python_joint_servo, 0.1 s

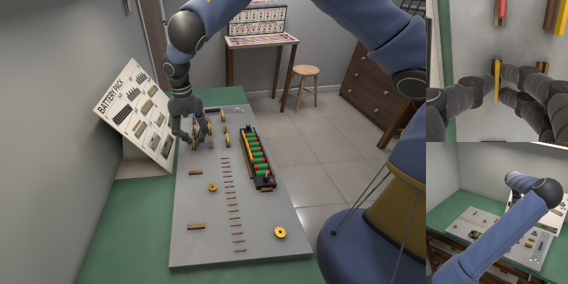R joints -31 132 14 97 -64 35 -30, 699 -610 883, -5 3 -100, -87 49 6, 3, tips 0 -14 177, 15 11 178, -15 12 178. Torso joints 469. Base. Camera 930 -92 1332, -40 -66 -64, -83 55 -5
arm.servo_j([-0.533, 2.301, 0.244, 1.689, -1.112, 0.607, -0.529])
arm.gripper.move(0.003)
arm.move_thumb(0.000, -0.014, 0.177)
arm.move_index(0.015, 0.011, 0.178)
arm.move_middle(-0.015, 0.012, 0.178)
torso.move(0.469)
base.move(0.000, 0.000, 0.000)

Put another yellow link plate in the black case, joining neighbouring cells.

arm.gripper.move(0.000)
arm.move_thumb(0.000, -0.009, 0.175)
arm.move_index(0.015, 0.007, 0.177)
arm.move_middle(-0.015, 0.006, 0.177)
